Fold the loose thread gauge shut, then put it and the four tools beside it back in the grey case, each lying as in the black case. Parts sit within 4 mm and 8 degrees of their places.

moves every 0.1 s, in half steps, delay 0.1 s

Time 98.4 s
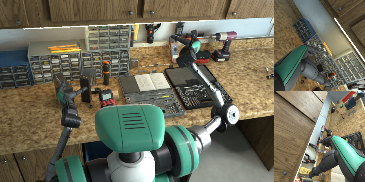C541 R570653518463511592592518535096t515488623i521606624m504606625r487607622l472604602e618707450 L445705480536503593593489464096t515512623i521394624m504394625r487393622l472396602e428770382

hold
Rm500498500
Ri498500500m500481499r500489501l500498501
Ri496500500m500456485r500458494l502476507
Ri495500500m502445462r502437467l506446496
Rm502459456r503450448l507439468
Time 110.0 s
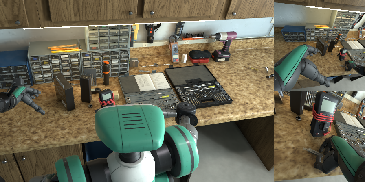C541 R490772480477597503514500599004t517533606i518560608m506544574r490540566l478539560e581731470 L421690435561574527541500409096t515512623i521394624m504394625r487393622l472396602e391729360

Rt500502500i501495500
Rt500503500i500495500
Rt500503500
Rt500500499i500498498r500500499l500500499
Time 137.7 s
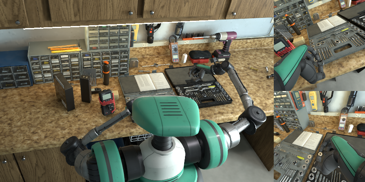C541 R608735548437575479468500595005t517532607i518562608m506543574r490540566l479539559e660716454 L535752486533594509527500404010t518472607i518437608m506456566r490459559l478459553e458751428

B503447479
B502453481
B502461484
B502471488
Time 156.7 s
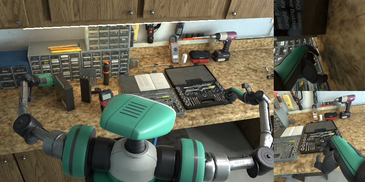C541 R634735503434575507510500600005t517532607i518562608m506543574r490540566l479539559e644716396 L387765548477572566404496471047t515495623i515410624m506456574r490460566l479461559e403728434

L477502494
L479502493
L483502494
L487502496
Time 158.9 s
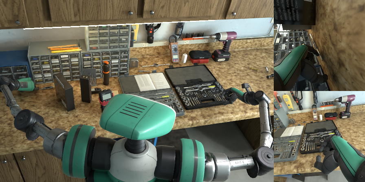C541 R634735503434575507510500600005t517532607i518562608m506543574r490540566l479539559e644716396 L364765536477572566404496471046t516495623i515411624m506456574r490460566l479461559e403724436

L472502471
L472500471
L472502471
L474502473
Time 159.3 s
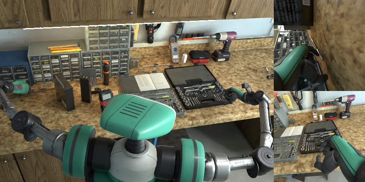C541 R634735503434575507510500600005t517532607i518562608m506543574r490540566l479539559e644716396 L358765530477572566404496471046t516495623i515411624m506456574r490460566l479461559e401723434

L479502478
L486500486
L492500494i501502501
hold
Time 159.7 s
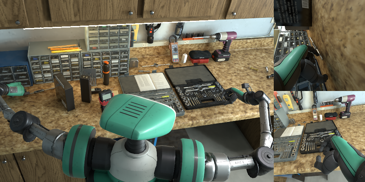C541 R634735503434575507510500600005t517532607i518562608m506543574r490540566l479539559e644716396 L354766526477572566404496471047t516495623i515411624m506456574r490460566l479461559e401722434

L500502500
L500502500
Li501501500
L500500500t500497495i501506490
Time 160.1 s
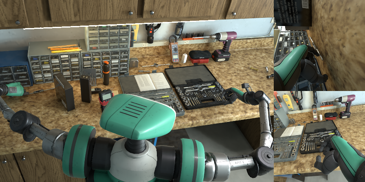C541 R634735503434575507510500600005t517532607i518562608m506543574r490540566l479539559e644716396 L354765526477572566404496471046t515495623i515411624m506456574r490460566l479461559e401722434

L500498500t500491488i501511483
L500488500t500489484i501510485
L501474501t501489488i501509493
L506460494494492497500t501489494i501509498
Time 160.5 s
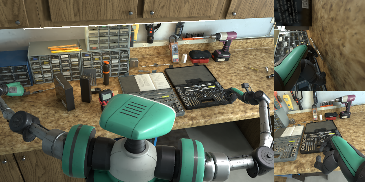C541 R634735503434575507510500600005t517532607i518562608m506543574r490540566l479539559e644716396 L354764526476572566404495471030t516485610i516423608m506456574r490460566l479461559e400722432

L517450489489480494500t501491498i501505499
L531444483482470490500t500497500i500504500
L547438477476460484500
L553438474469452480500t500501500
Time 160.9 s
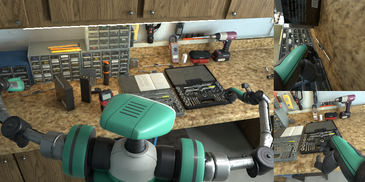C541 R634735503434575507510500600005t517532607i518562608m506543574r490540566l479539559e644716396 L358755523471579554410496457017t517476607i517431608m506456574r490460566l479461559e393719418

L553446477468444476500t500498500
L543458486469440471500t500499499i500502499r500500499
L527478499471440467500i500500499r500501500
L518500513475442463500t500499500r500500501
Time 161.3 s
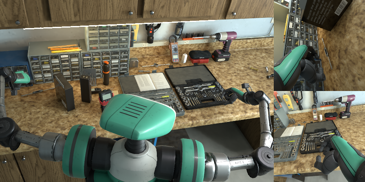C541 R635735503434575507510500600005t517532607i518562608m506543574r490540566l479539559e644716396 L368745518472594520435497424016t517476606i517432607m506456574r490460566l479461559e392715416

L515520527482442462500i500499500r500500501
L519536537486444463500
L521546544489444460500
L522550548491442459500
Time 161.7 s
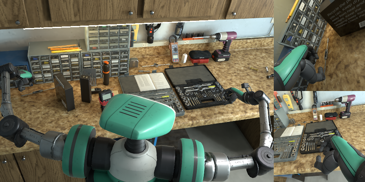C541 R634735503434575507510500600005t517532607i518562608m506543574r490540566l479539559e644716396 L372750523492600503465500406015t517475607i517432607m506456574r490460567l479461559e396720426

L519550548493442459500e522516537
L518548544496444462500
L512542536501444460500
L508538528506444460500
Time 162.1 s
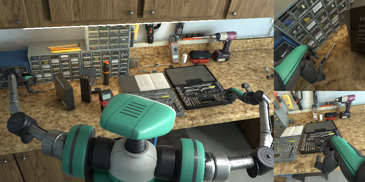C541 R634735503434575507510500600005t517532607i518562608m506543574r490540566l479539559e644716396 L377760532520598501503500400015t517475607i517432607m506456574r490460567l479461559e400724432

L503530520509448463500
L501522513509456472500
L500514508507470482500
L501508504504484490500
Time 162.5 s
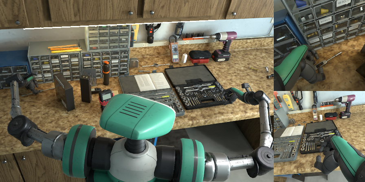C541 R634735503434575507510500600005t517532607i518562608m506543574r490540566l479539559e644716396 L378766536540590516536500407015t517475607i517432607m506456574r490460567l479461559e398727427

hold
L500500500
L500498500500500500500
L500498500
hold
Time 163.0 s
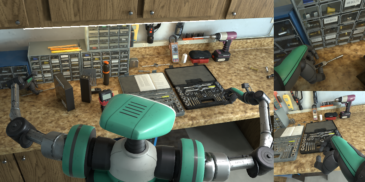C541 R634735503434575507510500600005t517532607i518562608m506543574r490540566l479539559e644716396 L379766537542589518540500409015t517475607i517432607m506456574r490460567l479461559e398727427

L497502497500496500500
L494504494500492500500
L493506493500488500500
L494508494500490500500
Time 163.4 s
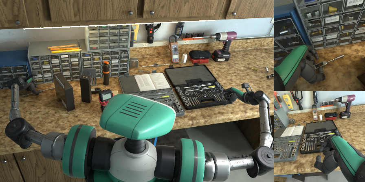C541 R634735503434575507510500600005t517532607i518562608m506543574r490540566l479539559e644716396 L378767536541589521546500411015t517475607i517432607m506456574r490460567l479461559e397727425

L497510497
L499510499500498500500
L500510500
L500510500
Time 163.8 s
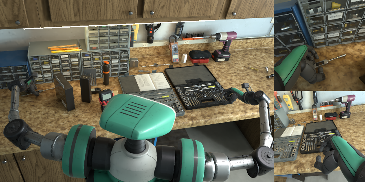C541 R634735503434575507510500600005t517532607i518562608m506543574r490540566l479539559e644716396 L377769536540589522547500412015t517475607i517432607m506456574r490460567l479461559e397727424

L501512499
L500510500
L500510500
L500510500
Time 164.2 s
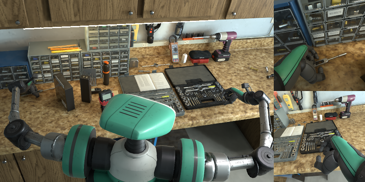C541 R634735503434575507510500600005t517532607i518562608m506543574r490540566l479539559e644716396 L377771536540589522547500412015t517475606i517432607m506456574r490460567l479461559e397728424

L500500500
L500498500m500500501
hold
hold
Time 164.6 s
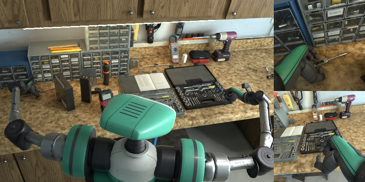C541 R634735503434575507510500600005t517532607i518562608m506543574r490540566l479539559e644716396 L377771536540589521547500412015t517475607i517431607m506456574r490460567l479461559e397728424

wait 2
L500498500t501498500i500502501
L500496500t501495500i501504501
Li501505500
Li500505500
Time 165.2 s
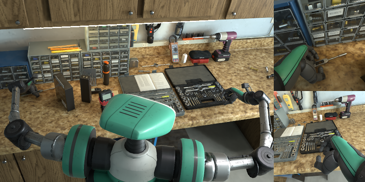C541 R634735503434575507510500600005t517532607i518562608m506543574r490540566l479539559e644716396 L377771536540589521547500412011t517472607i518434608m506456575r490460567l479461559e397728424

Li500505500
Lt500499500i500505500
Lt500498500i501505500
Lt500497500i500501500
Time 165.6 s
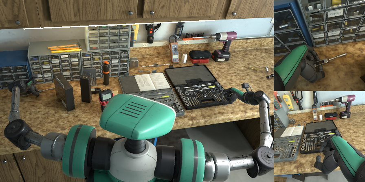C541 R634735503434575507510500600005t517532607i518562608m506543574r490540566l479539559e644716396 L377770536540589521547500412006t518469607i518440608m506456575r490460567l479461559e397728424

Lt500500499i500501499
Lt500498498i500503498m500500498r500500498l500500499
Lt500496497i501506496m500500497r500500497l500500497
Lt500495498i501507497m500500497r500500497
Lt500495498i501507497m500500497r500500497l501500497
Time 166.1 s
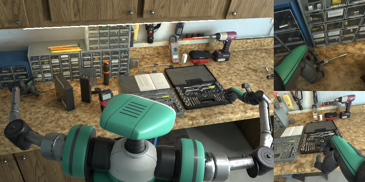C541 R634735503434575507510500600005t517532607i518562608m506543574r490540566l479539559e644716396 L377770536540589521547500412004t518468606i518441608m506456572r490460564l479461557e397728424

Lm500500497r500500497
L501496499m500500497r500500497l501499498
L501486499m500500497r500500497l500499498
L501472499
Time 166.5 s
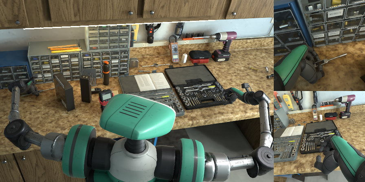C541 R634735503434575507510500600005t517532607i518562608m506543574r490540566l479539559e644716396 L378770536540589521547500412004t518467606i518441608m506456569r490460561l479460555e397727424

L510448502m500500497r500499497l500500498
L523424503
L540402506m500500497l500499498
L552392508500502500500r500499498
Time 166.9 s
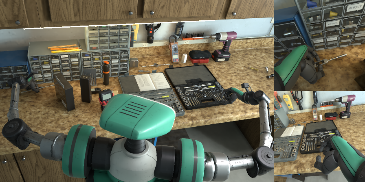C541 R634735503434575507510500600005t517532607i518562608m506543574r490540566l479539559e644716396 L382756537540589521547500412004t518467606i518441608m506456565r490459558l479460552e396723423

L559386509
L561386508m500499499r499499499l500499499
L561386508
L559386509
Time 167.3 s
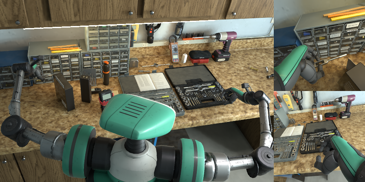C541 R634735503434575507510500600005t517532607i518562608m506543574r490540566l479539559e644716396 L393734538540589521546500411004t518467606i518441608m506455563r490458556l478458551e397720426

L561386511r500498499
L562386509
L566394508500502500500e528468548
L571410507
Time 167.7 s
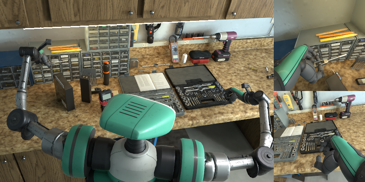C541 R634735503434575507510500600005t517532607i518562608m506543574r490540566l479539559e644716396 L404714540540589521546500411004t518467606i518441608m506455563r490457555l478458551e402715436

L585444504500502500500
L602482501500504500500
L615516500
L620532500500504500500
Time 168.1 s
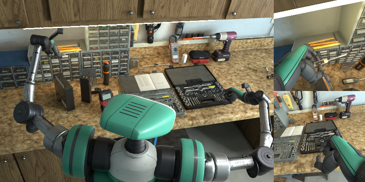C541 R634735503434575507510500600005t517532607i518562608m506543574r490540566l479539559e644716396 L422705540540589520545500410004t518467606i518441608m506455563r490457555l478458551e405715441

L624536499500504500500
L630538499499506499500e518520516
L630542499499508499500
L623546503500512500500
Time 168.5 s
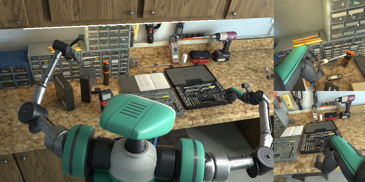C541 R634735503434575507510500600005t517532607i518562608m506543574r490540566l479539559e644715396 L451713540541589519541500409004t518467606i518441608m506455563r490457555l478458551e409719445

L616552504500514500500
L612552506501514499500
L613558504499512499500
L613556499501510499500
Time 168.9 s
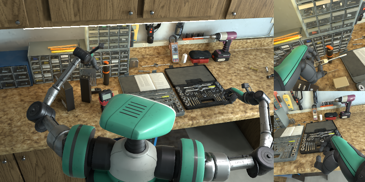C541 R634735503434575507510500600005t517532607i518562608m506543574r490540566l479539559e644716396 L471723541543589515534500406004t518467606i518441608m506455563r490457555l478458551e417725451

L612560494500506500500e541524525
L612560492e545524523
L610560493500502500500e552524525
L612560492e556528523
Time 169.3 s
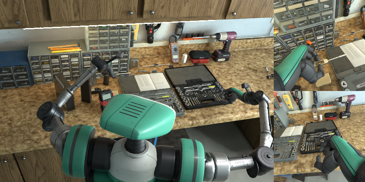C541 R634735503434575507510500600005t517532607i518562608m506543574r490540566l479539559e644715396 L494735540543589514530500405004t518467606i518441608m506455563r490457555l478458551e426730456

L610562490500502500500e561528522
L612562492501502499500e568528521
L612560492501502499500e570524518
L612560492500502500500e575522517
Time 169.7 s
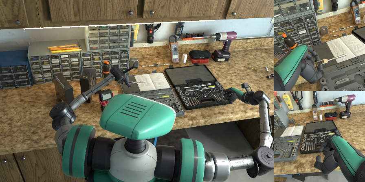C541 R634735503434575507510500600005t517532607i518562608m506543574r490540566l479539559e644716396 L519749538544589513529500404004t518467606i518441608m506455563r490457555l478458551e439735460

L608558490500502500500e576518512
L601556491e575516508
L578544494
L548528495
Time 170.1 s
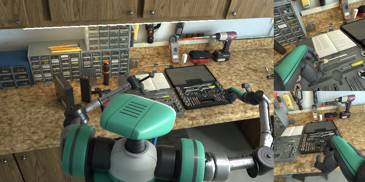C541 R634735503434575507510500600005t517532607i518562608m506543574r490540566l479539559e644715396 L538760537544589512528499404004t518467606i518441608m506455563r490457555l478458551e454738462

L521510499
hold
L500498500501502499500
hold
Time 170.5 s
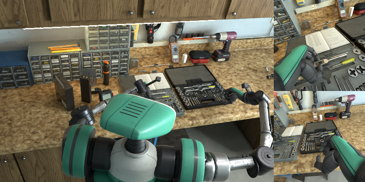C541 R634735503434575507510500600005t517532607i518562608m506543574r490540566l479539559e644715396 L542762537544589512528500404004t518467606i518441608m506455563r490457555l478458551e456739462

hold
hold
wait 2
L500502500501500499500
L501506501500500497500
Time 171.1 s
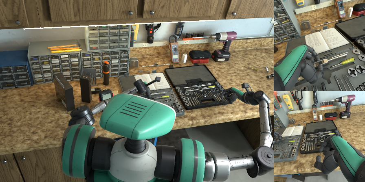C541 R634735503434575507510500600005t517532607i518562608m506543574r490540566l479539559e644715396 L542762537544589512527500404004t518467606i518441608m506455563r490457555l478458551e456739462

L500508500
L500508500
L499508499
L500510500
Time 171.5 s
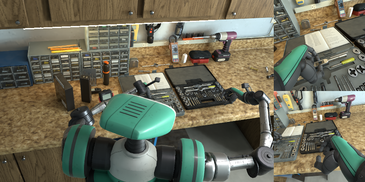C541 R634735503434575507510500600005t517532607i518562608m506543574r490540566l479539559e644715396 L543764537545588512527500404004t518467606i518441608m506455563r490457555l478458551e456740461

L500510500
L501510499
L499508499
L499498499
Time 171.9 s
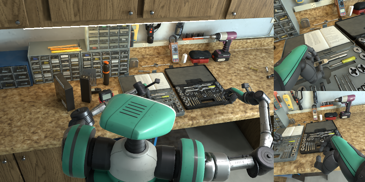C541 R634735503434575507510500600005t517532607i518562608m506543574r490540566l479539559e644715396 L543766537545588513527500404004t518467606i518441608m506455563r490457555l478458551e456741461

hold
hold
hold
hold
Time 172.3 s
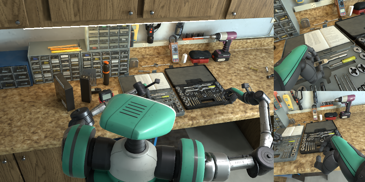C541 R634735503434575507510500600005t517532607i518562608m506543574r490540566l479539559e644715396 L542765537545588512527500404004t518467606i518441608m506455563r490457555l478458551e456741461

hold
Lt501497499i501506497
Lt500499499i500502499
Lt500501500i500499500
Lt500502500i500498500
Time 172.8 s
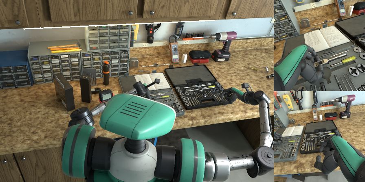C541 R634735503434575507510500600005t517532607i518562608m506543574r490540566l479539559e644715396 L542765537545588512527500404005t518468606i518440608m506455563r490457555l478458551e456741461

Lt500503500i500497500
Lt500504500i500495500m500500501r500501501l500500501
L500500500i499495500m500501505r500502504l500502504
Lm500501507l500501503
